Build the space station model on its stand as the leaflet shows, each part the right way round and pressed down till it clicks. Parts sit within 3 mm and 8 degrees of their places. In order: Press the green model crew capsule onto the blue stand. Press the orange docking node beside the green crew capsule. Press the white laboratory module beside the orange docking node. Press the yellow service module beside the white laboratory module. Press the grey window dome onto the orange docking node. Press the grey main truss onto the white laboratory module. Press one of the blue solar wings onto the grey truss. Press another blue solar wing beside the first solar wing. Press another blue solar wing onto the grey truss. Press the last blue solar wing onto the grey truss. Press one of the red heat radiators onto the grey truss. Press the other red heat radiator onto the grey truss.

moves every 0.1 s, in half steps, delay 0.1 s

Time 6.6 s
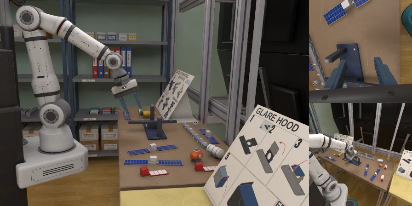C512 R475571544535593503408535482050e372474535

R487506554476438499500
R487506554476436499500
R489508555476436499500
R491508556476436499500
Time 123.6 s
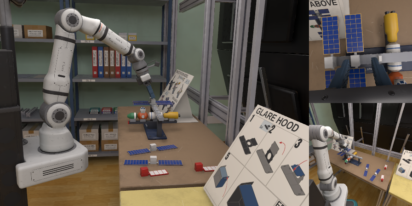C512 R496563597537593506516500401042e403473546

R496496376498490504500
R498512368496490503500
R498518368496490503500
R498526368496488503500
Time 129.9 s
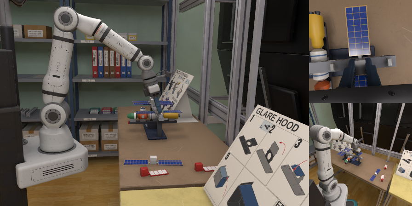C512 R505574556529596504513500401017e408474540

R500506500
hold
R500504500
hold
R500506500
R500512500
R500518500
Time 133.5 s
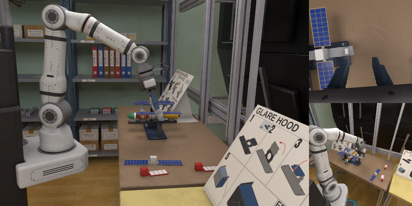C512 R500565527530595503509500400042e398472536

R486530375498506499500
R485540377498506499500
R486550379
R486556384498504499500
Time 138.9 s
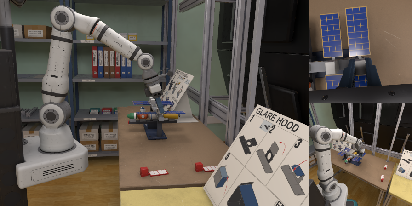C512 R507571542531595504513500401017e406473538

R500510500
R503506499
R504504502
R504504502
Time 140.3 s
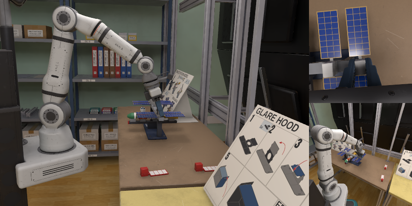C512 R507575542532595505513501401017e408473538

R500526500
R500528500
hold
R500520500
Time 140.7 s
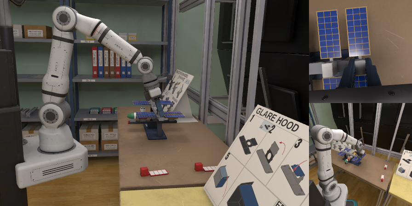C512 R507575542532595505513501401017e408473538

R500512500
R500504500
R500498500
R500496500
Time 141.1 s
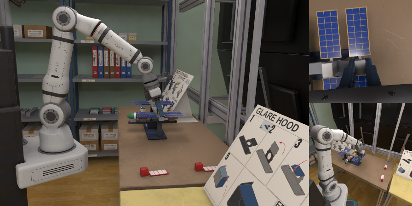C512 R507575542531595505513500401017e408474538

R500494500
hold
hold
R500498500
R500500500501500503517
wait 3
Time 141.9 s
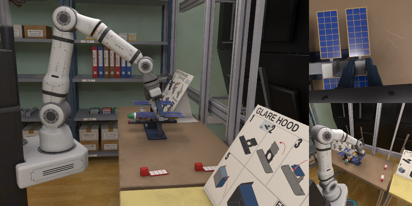C512 R507575543531595505513501401029e408474538

hold
hold
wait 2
R496474498
R493448492500500500508
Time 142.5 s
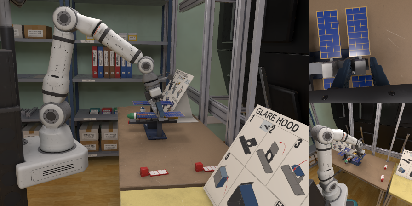C512 R507574543530595505513501401034e407473538

R502444463
R516464430499498497500
R534502403
R540532391499498497500
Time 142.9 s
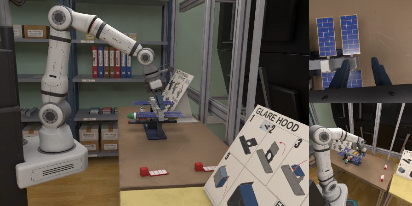C512 R509565533532595505514501401042e407473536

R547548385
R547548385499498497500
R546548384499496497500
R546548384499496497500
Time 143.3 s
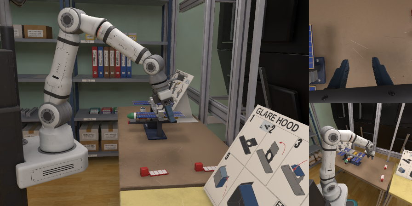C512 R518574509533594506516501401042e422478527

R546548384499498497500
R546548384497498496500
R546546389497498496500
R541542398499498497500
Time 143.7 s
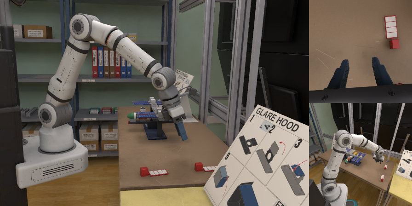C512 R528584485534594507518501402042e436486514

R532534420
R522524446499500497500
R513512473
R504502491
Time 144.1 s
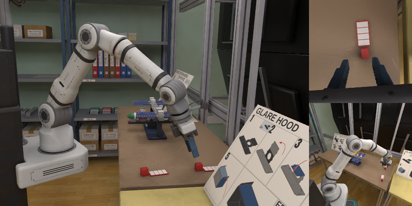C512 R534590470535593507519501402042e443492507

hold
hold
R506518501
R513536502
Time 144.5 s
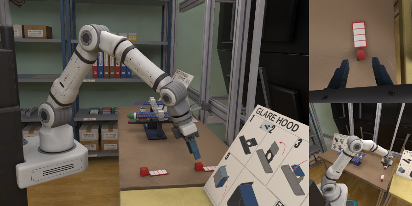C512 R534590469536593507519500402042e443492507

R517546502500498500500
R516542503
R513536504
R512530503
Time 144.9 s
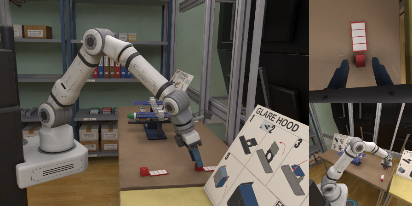C512 R538600470536593507520500402042e449497505

R508516502
hold
hold
hold
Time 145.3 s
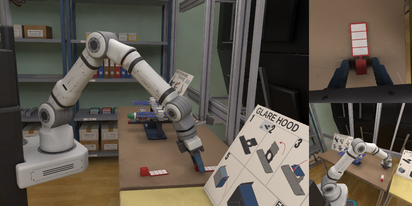C512 R539603470536593507520500402042e450498504

R498500499500500500460
R498500499500500500460
R500500500500500500460
hold
hold
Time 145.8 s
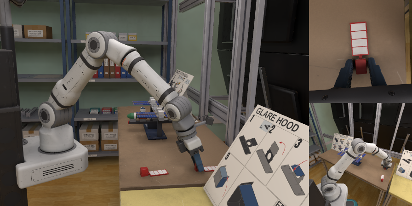C512 R539603470536593507520500402019e450498504

hold
hold
hold
R500472500
R496446507
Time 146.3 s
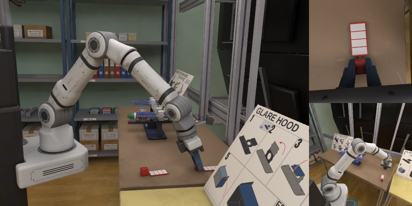C512 R539603470536593507520500402017e449498505

R487426536
R480426568500502500500
R472428593
R469434605
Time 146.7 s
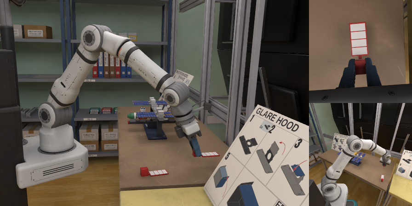C512 R536588480536593506519500402017e440488514

R467438608502502501500
R466440610
R464442609
R465444612
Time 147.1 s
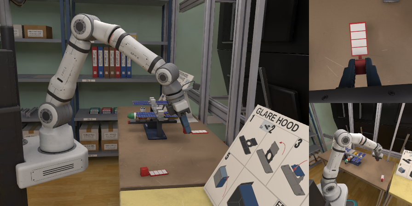C512 R529575503536593506517500402017e426479526

R466450615500502500500
R464458618
R462466619
R462476622502500501500
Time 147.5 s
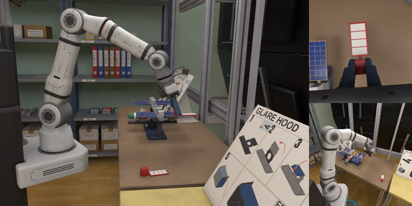C512 R521565527536593505516499401017e413475535

R462486624502502501500
R463494625
R462502624
R462510624503500499500
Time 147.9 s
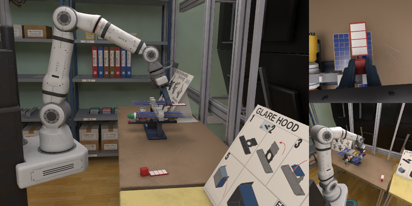C512 R513562552536593504515499401017e406473540

R462514624
R463516625502502501500
R463518620
R467518608
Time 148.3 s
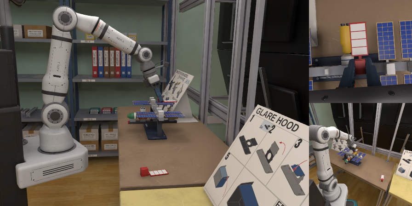C512 R505565578536593504514499401017e405473544

R476524575
R489532541504500502500
R498524517
R500510504
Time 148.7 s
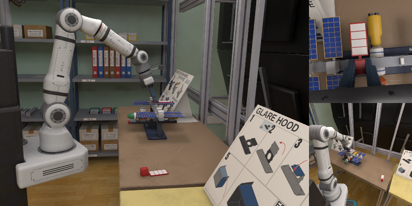C512 R500570591536593504514499401017e407474547

hold
R500500500
R500500500
R497504496
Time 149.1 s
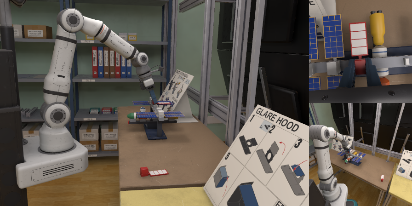C512 R500571592535593505514500401017e408474547

R496508494
R497506496
R501506498
R504506500
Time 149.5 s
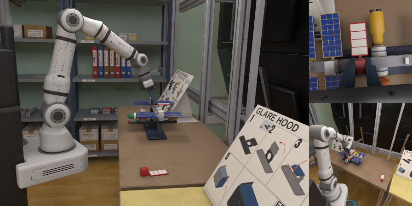C512 R500573591535593505514500401017e408474547

R504506500
R500506500
R498508499
R500512500
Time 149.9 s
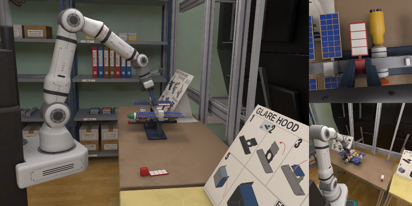C512 R500573591535593505513500401017e409474548

R500512500
hold
hold
R500512500
R500518500
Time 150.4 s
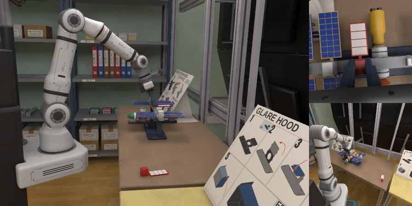C512 R500574591536593505514500401017e409474548

R500522500
R500526500
R500528500499500502500
hold
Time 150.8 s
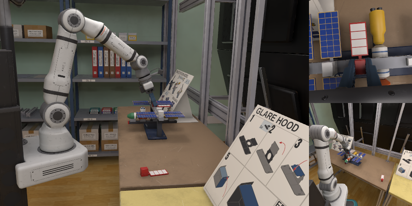C512 R500575591536593505514500401017e410474548

R500520500
R500512500
R500504500
R500498500
R500496500
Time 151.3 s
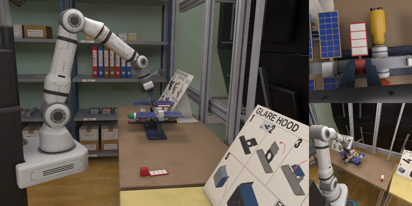C512 R500575591535593505514500401017e409475548

R500494500
hold
hold
R500496500
R500500500500500500517
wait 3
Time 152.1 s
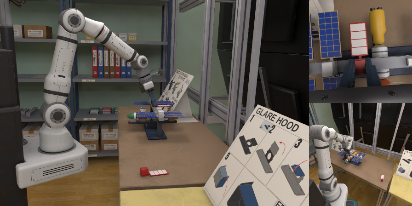C512 R500575591535593505514500401025e409474548

hold
hold
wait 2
R495474497
R490444493500500500508
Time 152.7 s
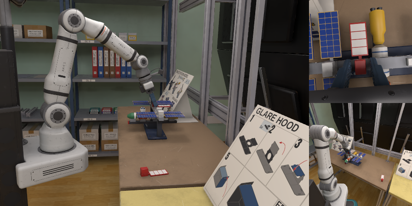C512 R500574591535593505514500401034e408474548

R490416475500498500500
R494402457
R497394438499496502500
R498394428499494502500
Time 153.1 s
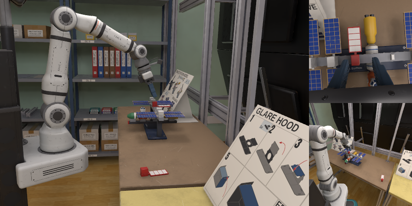C512 R499559587535593505515500401042e401473543

R498400419499494502500
R497410411497494501500
R496436395497494501500
R493468383499496502500
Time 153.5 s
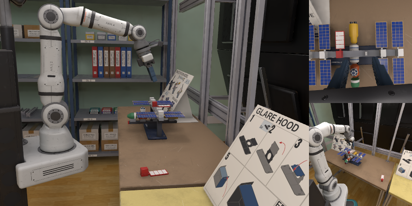C512 R498536568534594507520500402042e388472537

R491506378499496502500
R490536379
R491558382497498501500
R489566386
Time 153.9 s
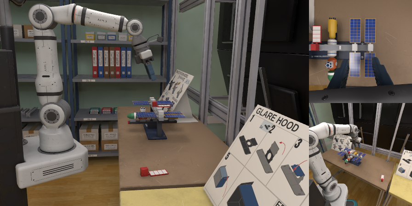C512 R496538543533594509523501403042e384472537

R488570387496498503500
R488570387
R488572387
R487572387499498502500
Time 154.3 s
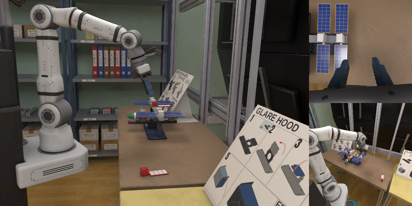C512 R493552519532594508524500403042e389472538

R487572387
R488572387497498501500
R488572387
R488572387497498501500
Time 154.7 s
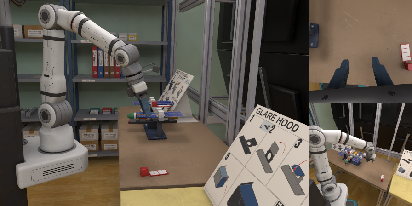C512 R491566496532594509526500404042e401473531

R488572387
R488570389499498502500
R488568394
R489564401
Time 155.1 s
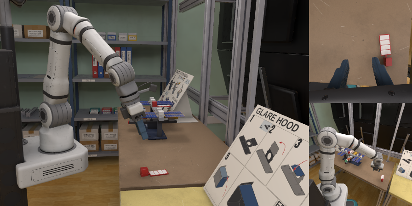C512 R488580473532594510528501404042e413477517

R491552422497500501500
R493536445
R498520472
hold
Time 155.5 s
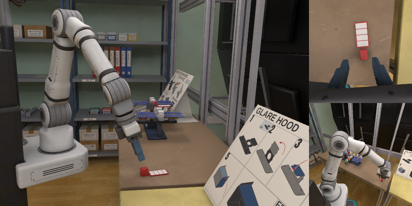C512 R487590458531595509528500404042e418480508

hold
hold
R507518504500498500500
R515536505
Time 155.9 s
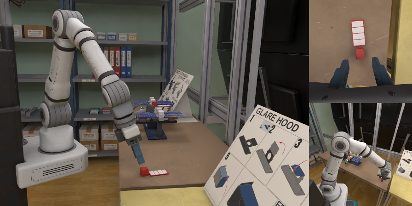C512 R487590458531595509528500404042e419481507

R517546506
R515544505
R513538506
R512530503
